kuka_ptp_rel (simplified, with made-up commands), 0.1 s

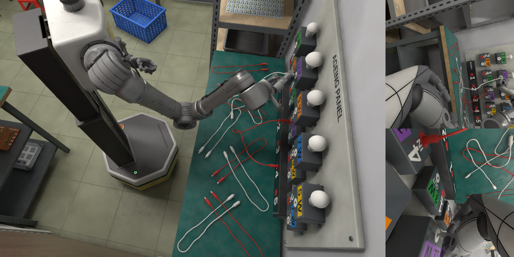R joints 29 10 30 117 41 -92 171, 700 -384 1136, 95 25 21, 12 33 -94, 0, tips 18 39 122, 19 60 123, 7 48 69, -11 46 61. L joints -43 23 -15 127 110 -39 16, 238 85 878, 10 -96 27, -90 3 44, 11, tips 16 -31 123, 18 -70 124, 7 -47 80, -11 -44 71. Torso joints 796. Base. Camera 140 -790 1868, 16 42 -90, 92 -39 -2

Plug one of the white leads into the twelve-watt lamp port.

R: PTP_REL {A1 0.17, A2 0.15, A3 0.05, A4 -0.43, A5 0.04, A6 0.14, A7 -0.13}
R: SET_middle({middle_x 0.0, middle_y -0.1, middle_z -1.2})
L: PTP_REL {A1 0.04, A2 0.01, A3 -0.03, A4 0.00, A5 -0.06, A6 0.04, A7 0.07}
